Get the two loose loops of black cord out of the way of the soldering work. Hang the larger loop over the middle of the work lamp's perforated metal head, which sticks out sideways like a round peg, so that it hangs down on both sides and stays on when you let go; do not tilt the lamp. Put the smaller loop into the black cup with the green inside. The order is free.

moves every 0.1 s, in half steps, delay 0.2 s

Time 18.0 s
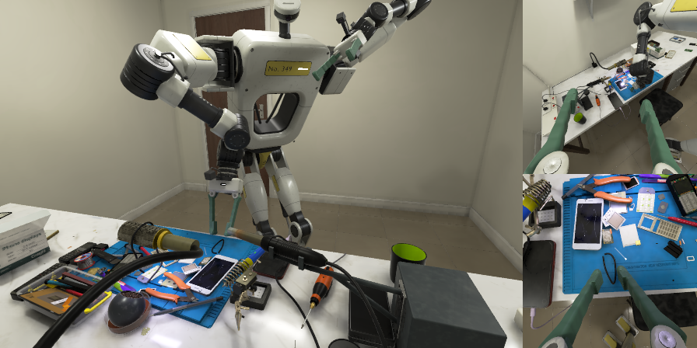C518 R469601428488589456403500526030e432483429 L559480473443550435445536576124e664412561

Re490502505
R500500500
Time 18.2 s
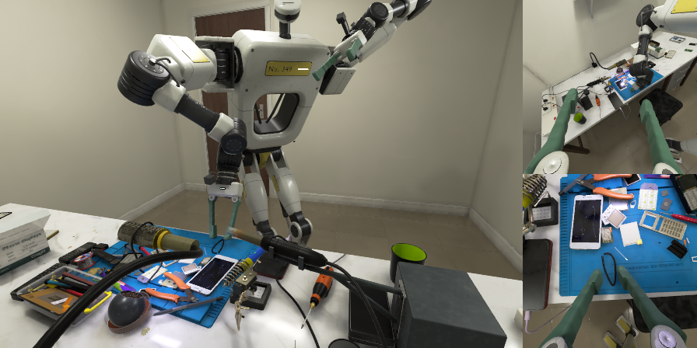C518 R468603428488589456403500526030e428487431 L559480473442550435445536576124e664413561

hold
hold
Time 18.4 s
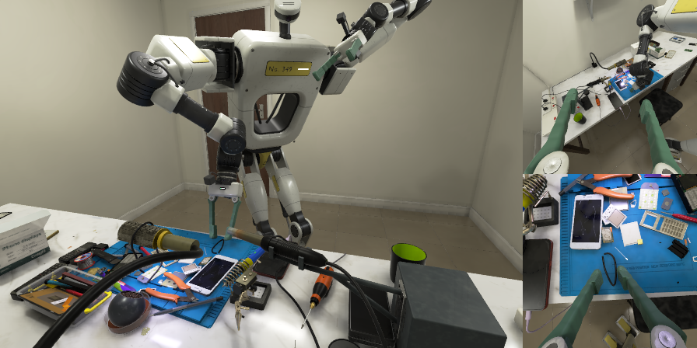C518 R469603428489589456403500526030e428487431 L559480473442550435445536576124e664413561

R499502502
R497504501e495510507
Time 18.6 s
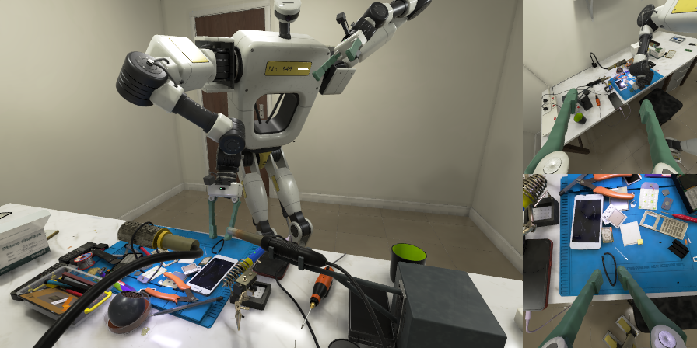C518 R468603428489589456403500526030e427487431 L559480473442550435445536576124e664413561

R497506503e488516508
R497508503e488518510
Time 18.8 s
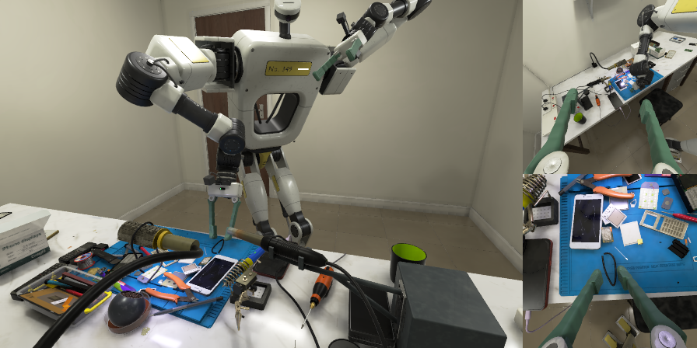C518 R468603428489589456403500526030e426488432 L559480473442550435445536576124e664413561

R497508501500500500500e491514507
R500510500
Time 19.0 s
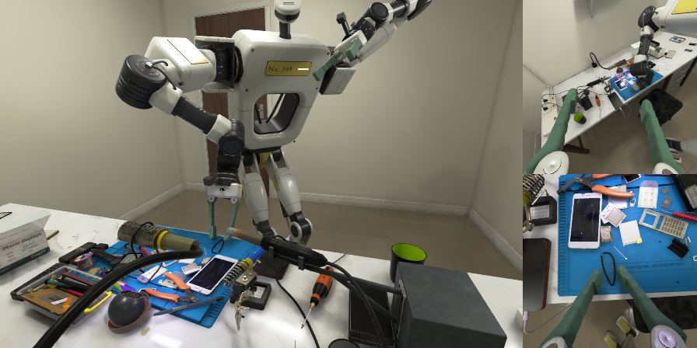C518 R468604428489589456403500526030e425490432 L559480473442550435445536576124e664413561

R500512500
R500512500
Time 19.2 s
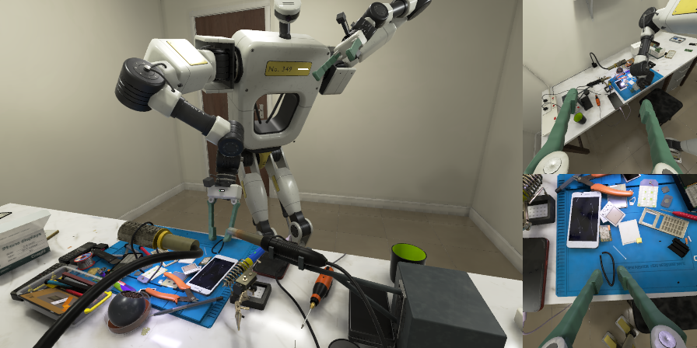C518 R468605428488589456403500526030e424491433 L559480473442550435445536576124e664413561

R499512502
R500500500
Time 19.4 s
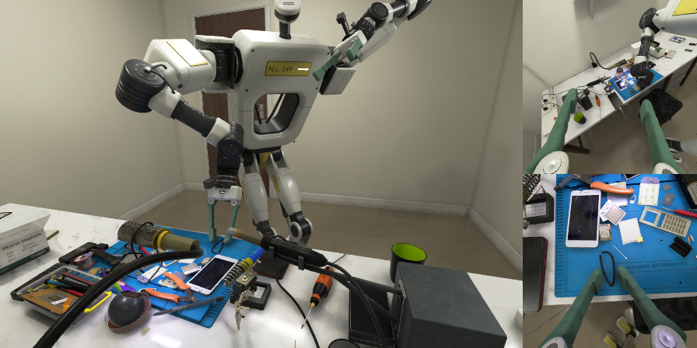C518 R468606428488589456403500526030e424491433 L559480473442550435445536576124e664413561

hold
hold
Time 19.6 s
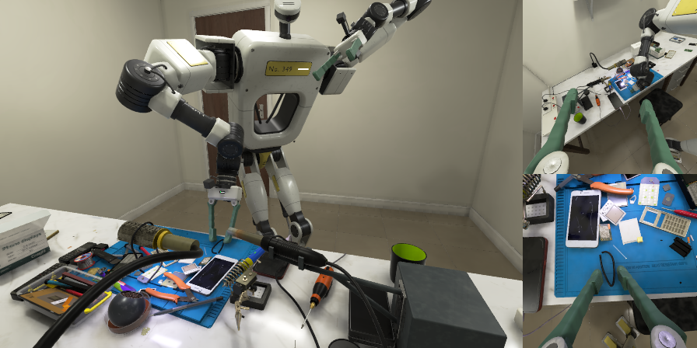C518 R468606428488589456403500526030e424491433 L559480474442550435445536576124e664413561

hold
hold
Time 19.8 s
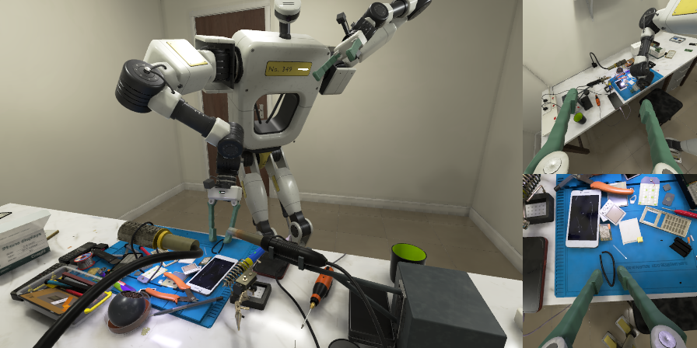C518 R468606428488589456403500526030e424491433 L559480473442550435445536576124e664413561

hold
R500504500
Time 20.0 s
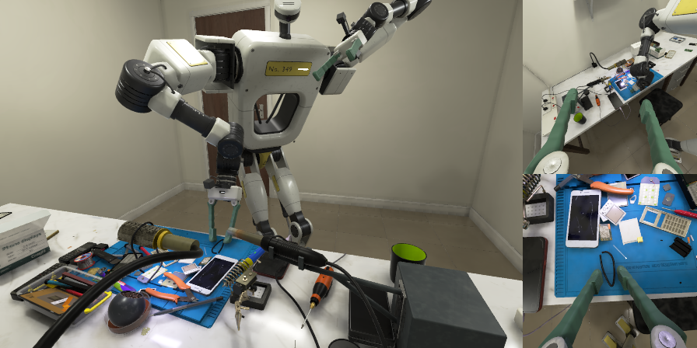C518 R468606428488589456403500526030e424491433 L559480473442550435445536576124e664413561

R500508500500500500470
hold
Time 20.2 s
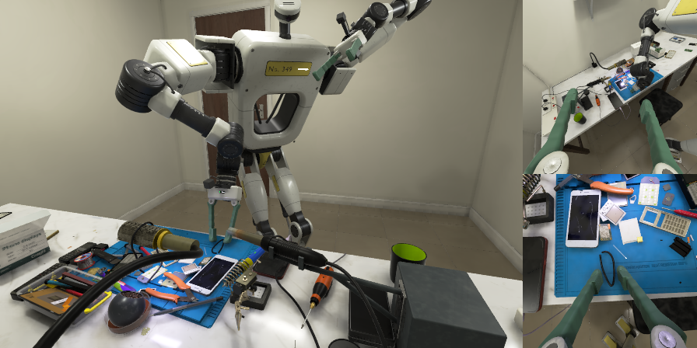C518 R468606428489589456403500526030e424491433 L559480473442550435445536576124e664413561

hold
R500508500
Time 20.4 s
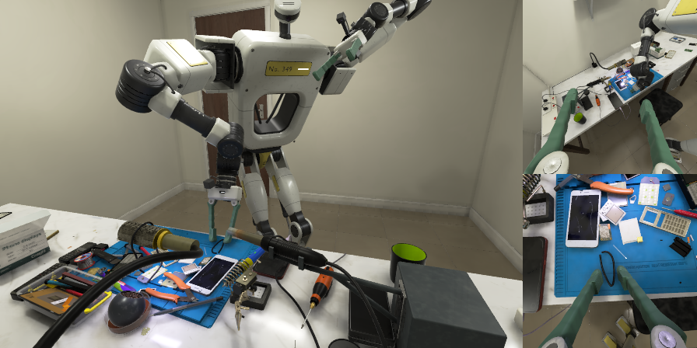C518 R468606428488589456403500526030e424491433 L559480473442550435445536576124e664413561

hold
R501506498
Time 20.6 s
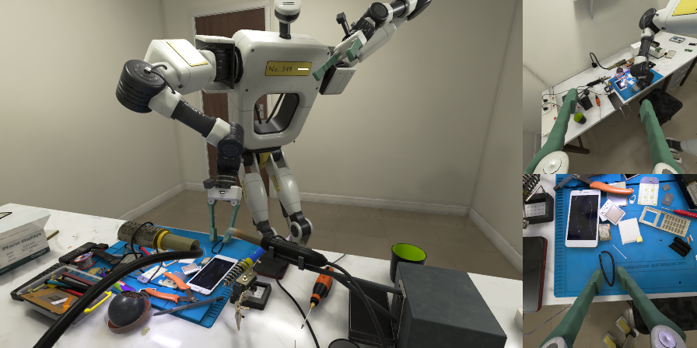C518 R468606428488589456403500526019e424491433 L559480473442550435445536576124e664413561

hold
hold
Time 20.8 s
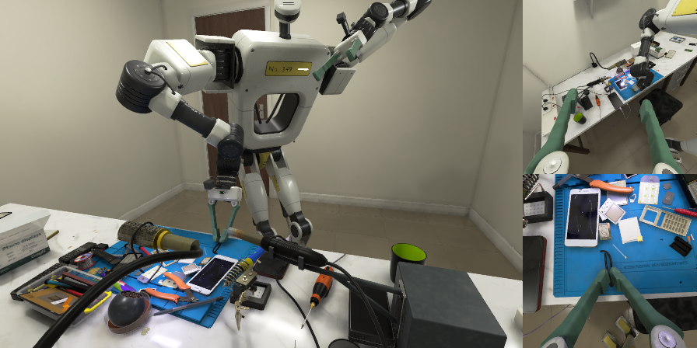C518 R468606428488589456403500526002e424492433 L559480473442550435445536576124e664413561

R500502500
R500490500
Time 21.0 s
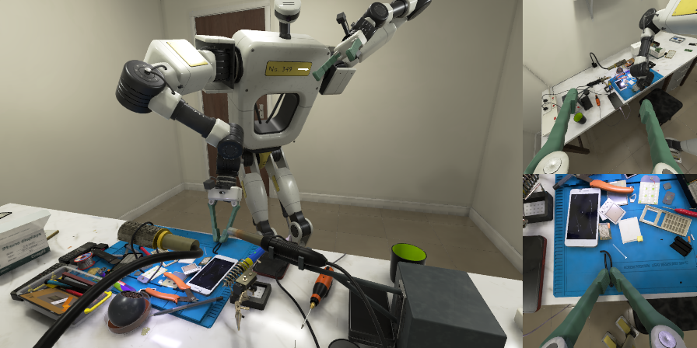C518 R468606428488589456403500526002e424492433 L559480473442550435445536576124e664413561

R502472501
R501450503
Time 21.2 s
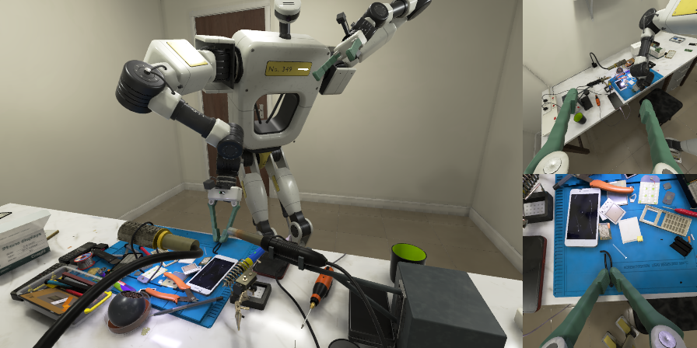C518 R468606429489589456403500526002e424491433 L559480473442550435445536576124e664413561

R502440505
R503446503e515466489
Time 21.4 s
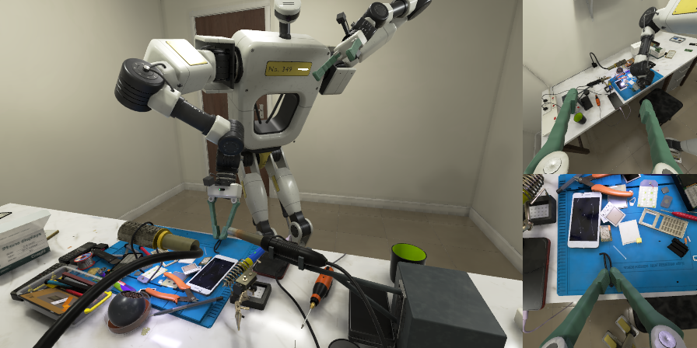C518 R468601429489589456403500526002e424489433 L559480473442550435445536576124e664413561

R501462503e522466487
R500480500e517478489
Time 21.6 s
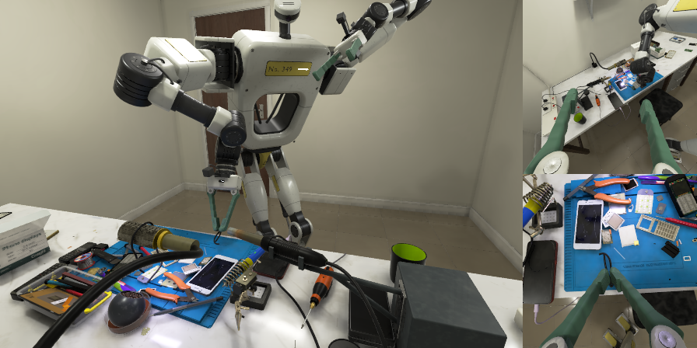C518 R468596429489589456403501525002e424487432 L559480473442550435445536576124e664413561

hold
hold
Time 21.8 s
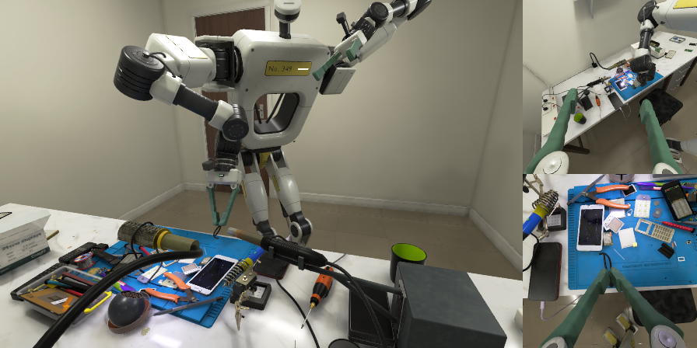C518 R468592429489589456403501526002e426483431 L559480473442550435445536576124e664412561

hold
R500500500
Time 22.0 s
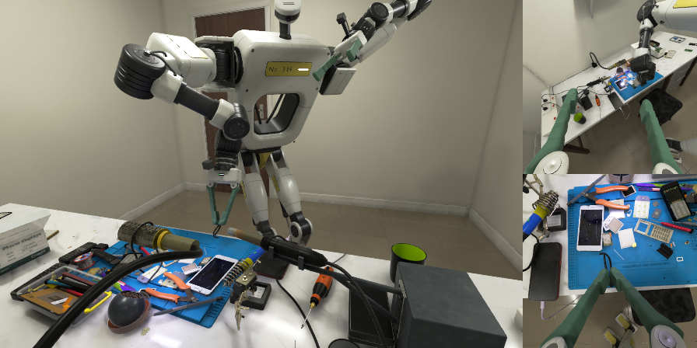C518 R468592430489589456403500526002e427483430 L559480473442550435445536576124e664413561

R504496500
R514484497503502499500e522474491
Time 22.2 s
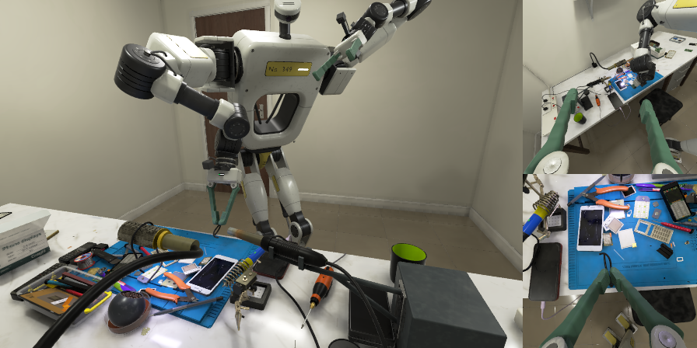C518 R468592429488589456403500526002e427483430 L559480473442550435445536576124e664413561

R530468494503506497500e541454483
R547450494504510495500e558432477
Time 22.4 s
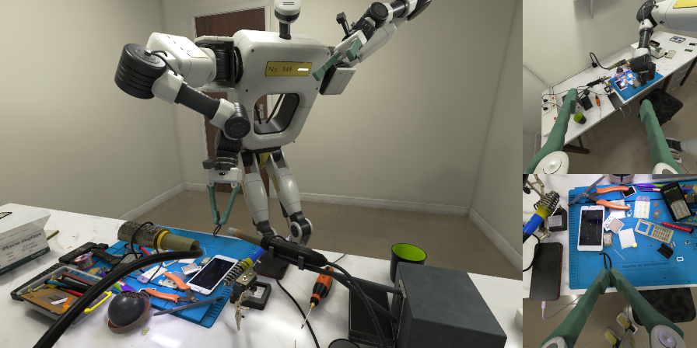C518 R469591429489589456403500526002e427482430 L559480473442550435445536576124e664413561

R562440489507514492500e559424484
R575438483510518491500e547428488
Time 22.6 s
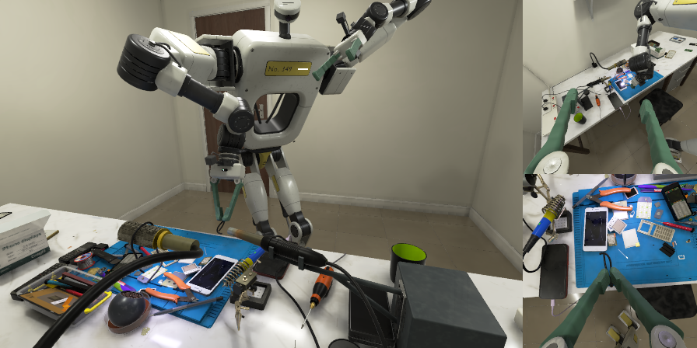C518 R474585428490590458404503529002e434474427 L559480473442550435445536576124e664412561

R583446478511522487500e543432495
R585462472512524485500e537444497
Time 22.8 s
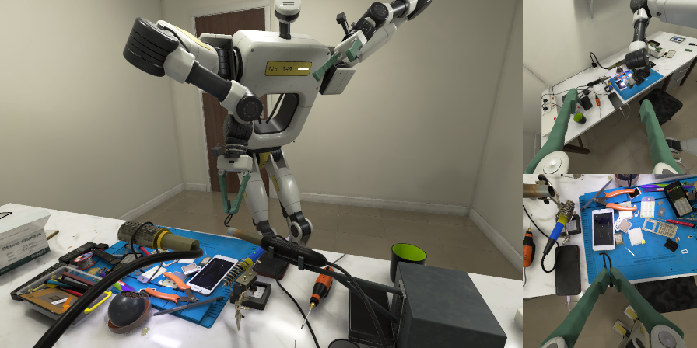C518 R482579427490592462407505536001e440466426 L559480473442550435445536576124e664413561

R585476468515526484500e526468499
R583488467515526482500e515490499
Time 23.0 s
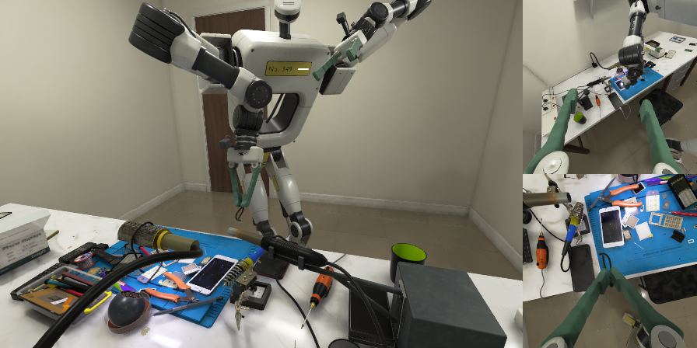C518 R491574424492594466411508544001e444459426 L559480473442550435445536576124e664412561

R581494466513526482500e516502497
R579498466513526482500e518514496
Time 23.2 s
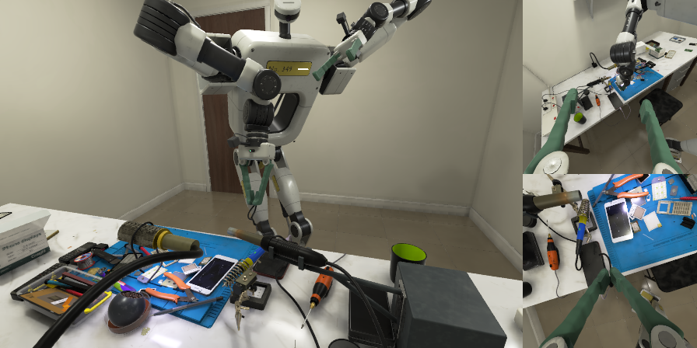C518 R498573421493596471415510551001e446458426 L559480473442550435445536576124e664413561

R576500469513528483500e515520495
R579494466513528482500
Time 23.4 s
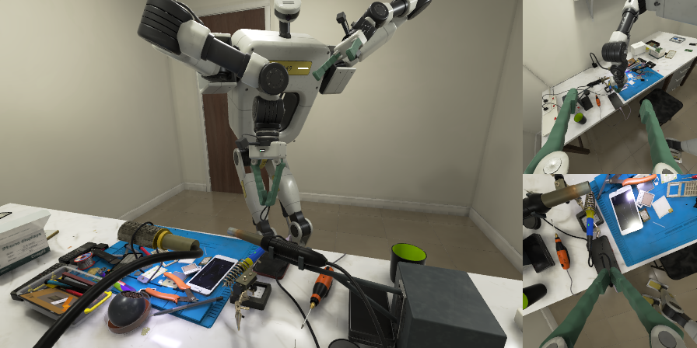C518 R507573418497597476421512560001e448458425 L559481473442550435445536576124e664412561

R579498466513526482500
R577500467513526483500
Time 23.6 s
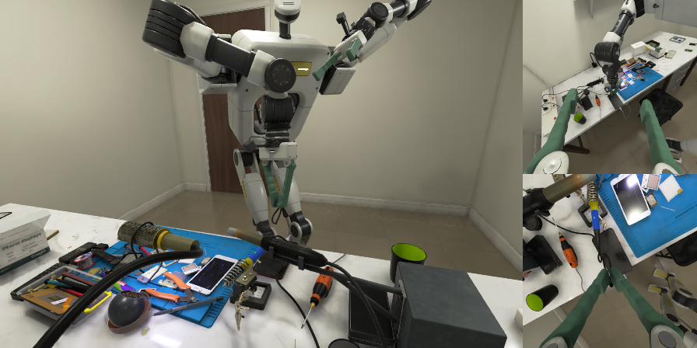C518 R517572413502598483430514570001e452461425 L559480473442550435445536576124e664412561

R577496465511528483500
R577496465511528483500
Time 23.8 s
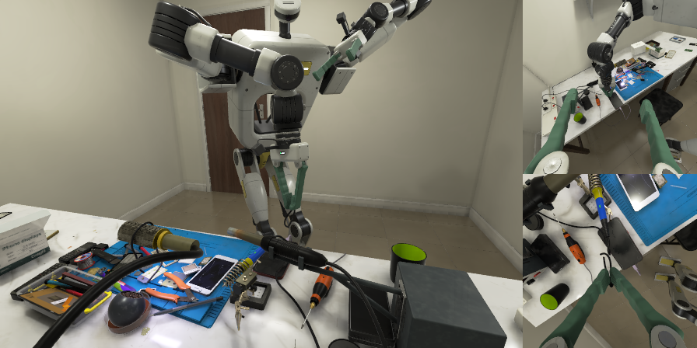C518 R526572409507599487439514578001e455463424 L559480473443550435445536576124e664412561

R579496466513526482500
R578496468513526482500
